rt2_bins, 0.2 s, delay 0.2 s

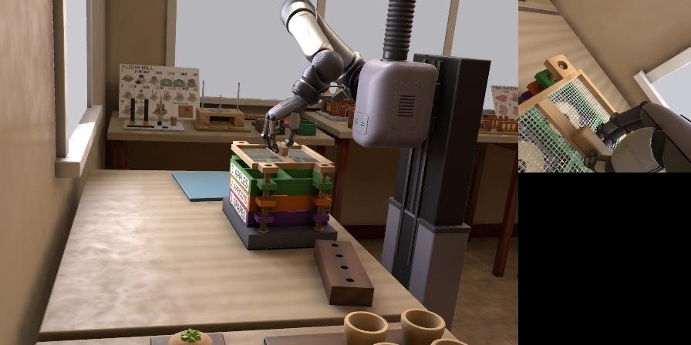R 386 187 183, -1 1 -100, 100 4 -1, 10, tips 12 28 104, 19 50 105, 5 50 105, -8 36 47. Base. Camera 706 1284 420, -24 -94 -25, -97 23 7

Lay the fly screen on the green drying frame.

0 127 128 122 129 127 126 255 128 128 128 128 128 128 128 128 128 128 128 128 128 128 128
